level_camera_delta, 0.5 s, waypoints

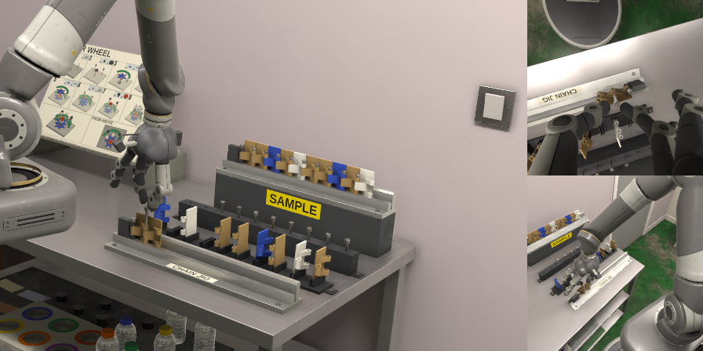R -207 632 1844, -8 99 10, -60 -13 79, 16, tips 0 -21 175, 30 102 173, 0 18 178, -30 107 171. Base. Camera 775, 2 29 96, 100 -8 0

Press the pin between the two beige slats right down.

R507504488507500505502t500499500i500522485m500500500r500513490 B500500500
